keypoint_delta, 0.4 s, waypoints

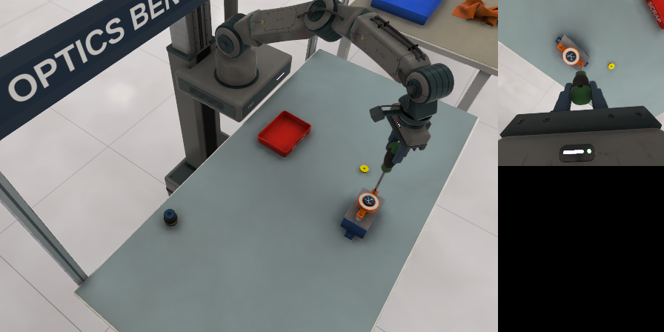R 378 742 605, 1 100 1, -18 -1 98, 31. Base. Camera 1013, 2 80 60, 100 -2 0

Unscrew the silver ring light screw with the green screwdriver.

R501499498463501520536500482 B500500500
